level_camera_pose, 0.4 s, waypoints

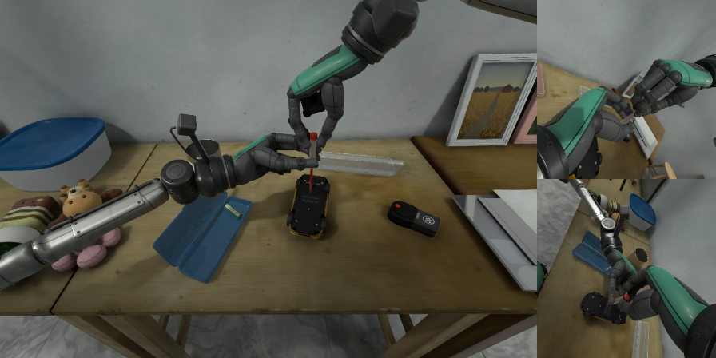R 69 208 330, 9 99 -6, -92 11 39, 4, tips 15 36 124, 23 57 126, 6 53 125, -10 42 56, -22 41 51. L 68 245 329, 95 1 -30, -30 2 -95, 10, tips 14 -35 124, 24 -60 125, 6 -61 125, -10 -43 56, -22 -42 51. Base. Head 5 25. Camera 421, -2 66 75, 100 2 0
R517552332509599494408511539004t500500500i500500500m500500500r500500500l500500500 L517561332595501470470502405010t500500500i500500500m500500500r500500500l500500500 B500500500 E500500

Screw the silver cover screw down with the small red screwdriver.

R517552332509599494408511539000t501508498i499493498m500498499l501499501 L517561332595501470470502405025t500509500i500493500m500495500r500503507l501503506 E499500
